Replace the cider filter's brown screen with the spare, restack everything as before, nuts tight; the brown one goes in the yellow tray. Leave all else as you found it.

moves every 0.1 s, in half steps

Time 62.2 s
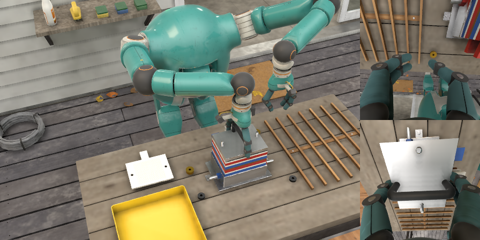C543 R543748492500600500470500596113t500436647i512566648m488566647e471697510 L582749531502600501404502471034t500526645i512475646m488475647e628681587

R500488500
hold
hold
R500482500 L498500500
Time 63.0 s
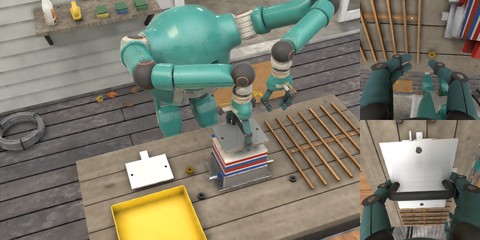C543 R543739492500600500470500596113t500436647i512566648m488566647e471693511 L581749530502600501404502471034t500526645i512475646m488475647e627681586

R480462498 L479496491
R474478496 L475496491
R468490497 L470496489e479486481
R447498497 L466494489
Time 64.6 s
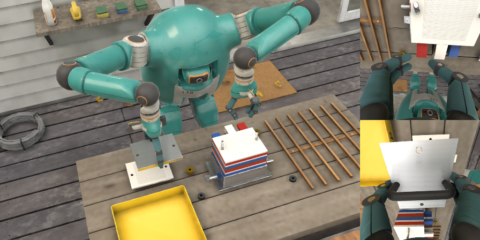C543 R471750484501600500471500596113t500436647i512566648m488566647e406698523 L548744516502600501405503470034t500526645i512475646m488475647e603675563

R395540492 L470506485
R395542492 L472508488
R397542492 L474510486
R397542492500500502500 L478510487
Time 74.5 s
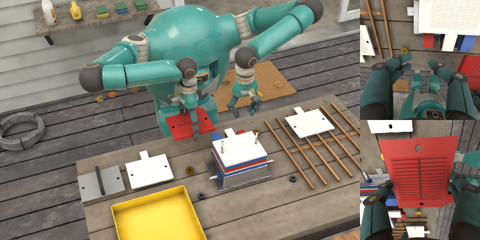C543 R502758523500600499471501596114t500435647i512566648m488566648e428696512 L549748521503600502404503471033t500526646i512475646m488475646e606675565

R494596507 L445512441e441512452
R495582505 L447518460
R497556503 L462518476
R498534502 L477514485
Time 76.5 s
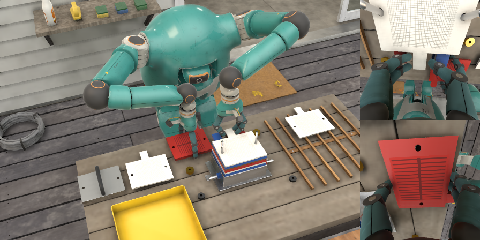C543 R501783524500600499471501596116t500433647i512566648m488567648e429709509 L537758510502600501405502470032t500525646i512476646m488476646e594682554

R500500502498498500500t500498500i500503500m500503500 L500504500t500494500
R500500500t500497500i500503500m500503500 Lt500495500i500504500m500505500
R500500500500500500500t500494500i500505500m500504500 Lt500499500i500501501m500499500
Rt500495499i500505499m500505499 Lt500487495i500509498m500510497
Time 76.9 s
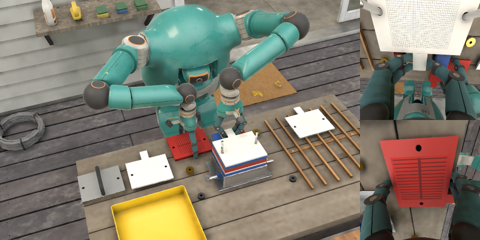C543 R501783525500600499470501596125t500429647i512571647m488571648e429709509 L537759510502600501405502470025t500521646i512478647m488479647e594682554

Ri500504499m500504499 Lt500474487i500519492m500520492
Ri500501499m500502499 Lt500468482i500525489m500526489
Lt500470483
R500498500i500499500m500499500 Lt500468483i500526489m500527489
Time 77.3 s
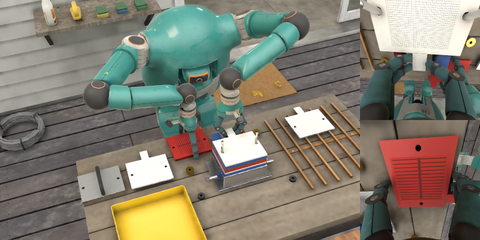C543 R501783525500600499470501596126t500426646i512574647m488574647e429709509 L537759510502600501405502470021t500518645i512480646m488480646e594682554

R500484500 L500494500497500497500t500468482m500528488
R500464498 L498484502495500497500i500527488
R501438494 L498460502
R503418486 L500436500
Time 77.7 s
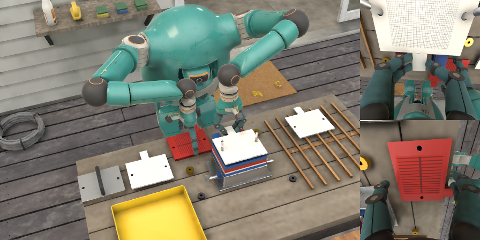C543 R501775524500600499470501596126t500426646i512573647m488573647e428705510 L537754510504600498405503470021t500518645i512480646m488480646e593679555

R506404481e495448515 L502426500e496466520
R507398477e501448515 L502428500
R510400473e503454513 L509444504
R517408469 L517460508
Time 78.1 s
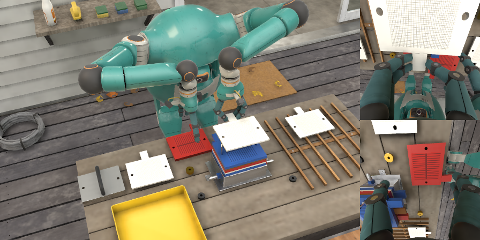C543 R503753519500600499470501595126t500426646i512573647m488573647e428694513 L538740511503600498405503470021t500518645i512480646m488480646e593673559

R532426464 L521482509
R548440457502502500500 L527494510
R562462450 L544500516
R576476443500500500500 L562502526
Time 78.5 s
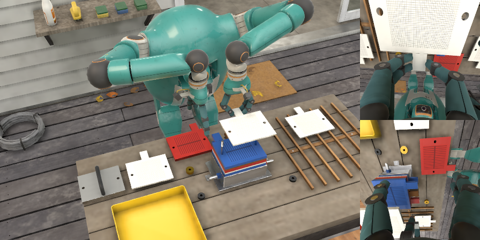C543 R513740510500600500471500596126t500426646i512573647m488573647e438690511 L545737513504600498405503470021t500518645i512480646m488480646e599672563

R584488440 L581504532
R586494441 L592504536e574504557
R579504447 L596502539e570504564
R567518457 L596500539
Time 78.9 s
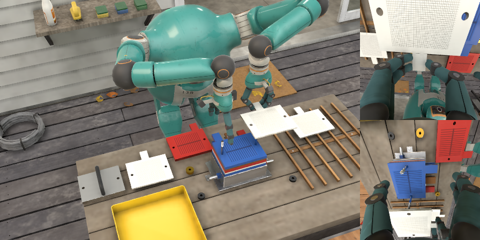C543 R531738498500600500471500596126t500426646i512573647m488573647e458691510 L564738521503600498405503470021t500518645i512480646m488480646e615673575

R552538468 L596502539
R539552480500500500500 L594502539
R529552488 L583502534
R523544491 L569502529e535514555
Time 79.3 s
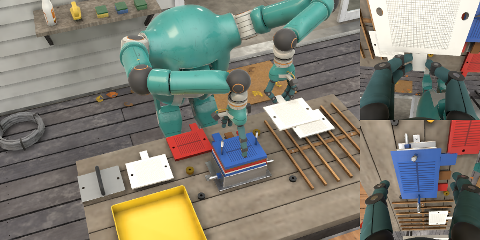C543 R541748493499600501471499596126t500426646i512573647m488573647e468697509 L584738529503600498405502470021t500518645i512480646m488480646e628679590

R514532493 L547500518
R509520498 L528500510
R504508499 L513500505
hold
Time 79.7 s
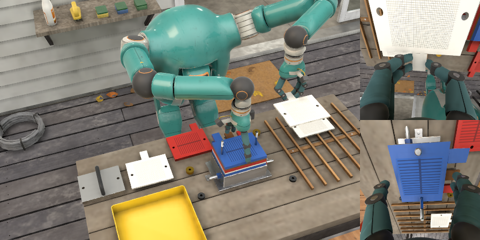C543 R543753492500600500471500596126t500426646i512573647m488573647e470699509 L592738532503600498405503470021t500518645i512480646m488480646e631680595

hold
hold
L500500500
hold
R500508500t500501501i500498501m500498501
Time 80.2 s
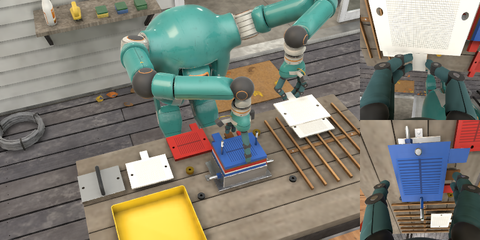C543 R543753492500600500471500596126t500426646i512573647m488573647e470699509 L592738532504600499405503470021t500518645i512480646m488480646e631680595

R498524500t500507502i500493502m500494502 Lt500469483i500528487
R498532500t500503501i500498501m500498501
R500528500t500508502i500494502m500494502
R500518500t500502498i500496499m500496499
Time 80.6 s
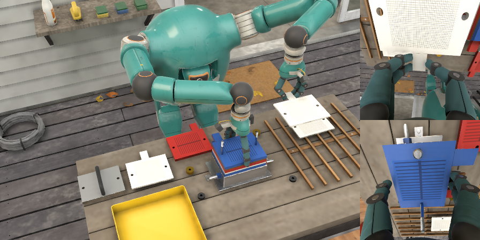C543 R543758492500600500471500596122t500431648i512569648m488569648e470702508 L592738532504600499405503470021t500518645i512480646m488480646e631680595

Rt500507498i500492499m500492499
R500502500t500506500i500499500m500500501
Rt500517505i500489504m500489504
Rt500533505i500476505m500475505
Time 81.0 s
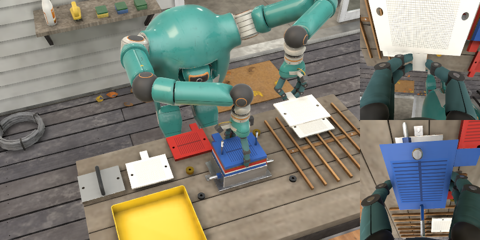C543 R543759491500600500471499596116t500435647i512568647m488568648e470703508 L592738532504600499405503470021t500518645i512480646m488480646e631680595

Rt500537503i500468505m500468504
R500500500t500538501i500467503m500467503
R500494500t500539500
R500490500
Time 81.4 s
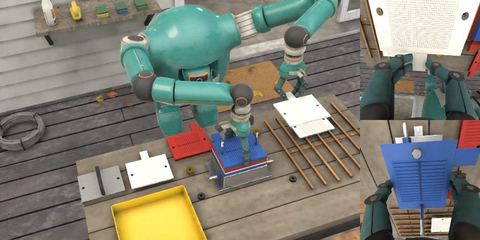C543 R543759492500600500471500596114t500435648i512566648m488566649e470702508 L592738532504600499405503470021t500518645i512480646m488480646e631680595

R500484500t500540500
R500486500
R500492500
R500496500
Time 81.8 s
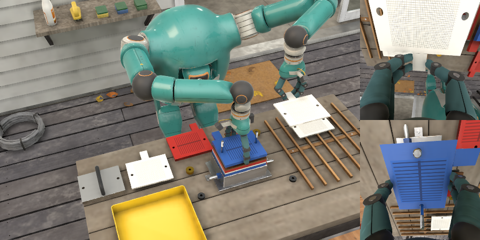C543 R543756492500600500471500596114t500435647i512566648m488566649e470701508 L592738532504600499405503470021t500518645i512480646m488480646e631680595

hold
hold
R500480500498500500500
R500460502
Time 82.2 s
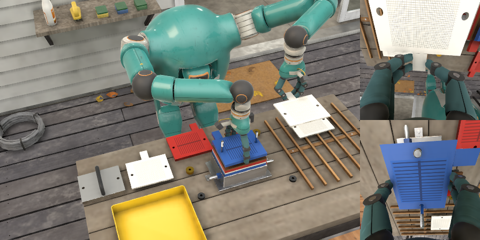C543 R543755492500600500471500596114t500435647i512566648m488566649e470700509 L592738532504600499405503470021t500518645i512480646m488480646e631680595

R500446502
R500442500500500502500
R500440500
R500442502
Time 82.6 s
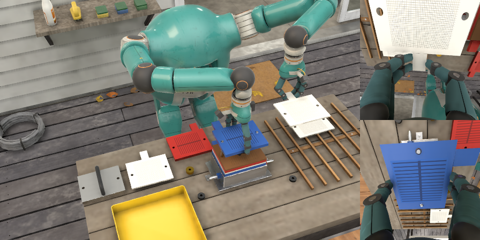C543 R543742492499600499471501596114t500435647i512566648m488566649e471694510 L592738532504600499405503470021t500518645i512480646m488480646e631680595

R492450507
R485464511
R478482516
R471496520 Lt500469484m500528487
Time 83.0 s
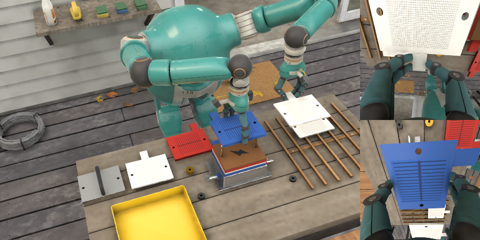C543 R540735494499600499470501596114t500435647i512566648m488566649e468690511 L592738532504600499405503470021t500518645i512480646m488480646e631680595

R454508535e442494494
R432512551e419492495
R410516567e398494498
R397518578m500470502
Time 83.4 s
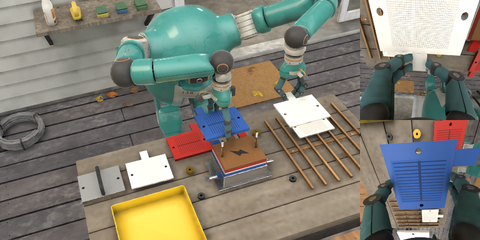C543 R525737505499600499471501596114t500435647i512566648m488566649e451689510 L592738532504600499405503470021t500518645i512480646m488480646e631680595

R397520580
R402528577
R424546559502500500500
R451568538
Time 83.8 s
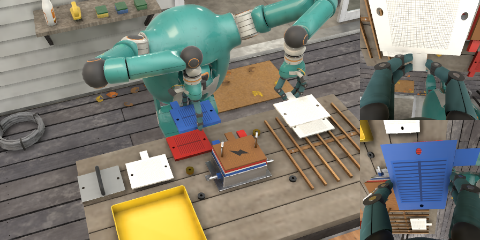C543 R505745520499600498471501596114t500435647i512566648m488566648e430691513 L592738533504600498405503470021t500518645i512480646m488480646e631680595

R473586521502500500500e476534497
R488596510e490536492
R492600507e499544487
R494598507e501548486
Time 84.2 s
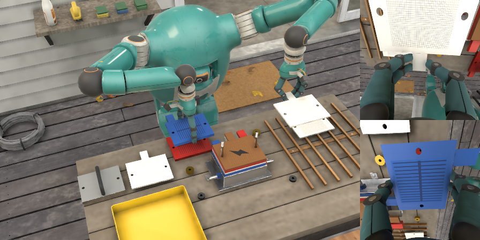C543 R500765523499600499471501596114t500435647i512566648m488566648e427699511 L592738532504600498405503470021t500518645i512480646m488480646e631680595

R495580505e503542488
R498558502t500530502i500477503m500477503e502526492
R500536502t500510502i500492502m500492502e501514496
R500516502t500499500i500501500m500501500e498510498
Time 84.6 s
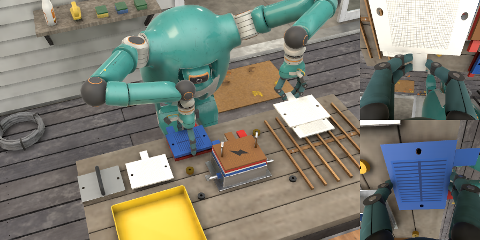C543 R500779524499600499471500596115t500435647i512566648m488566648e428706510 L592739532504600499405503470021t500518645i512480646m488480646e631680595

R500506500t500498500i500502500m500502500
Rt500497500i500503500m500503500
Rt500497501
Rm500502501
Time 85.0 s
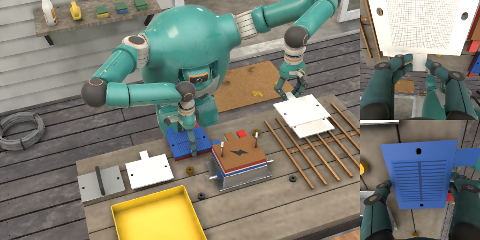C543 R500780524499600499471500596122t500431647i512570648m488570648e428707509 L592738532504600499405503470021t500518645i512480646m488480646e631680595

R500498500t500496499i500501500m500502500
R500494500i500502499m500502499
R500490500t500497498i500503499
R500480500t500498499m500502499 Lt500470485i500528486m500528488
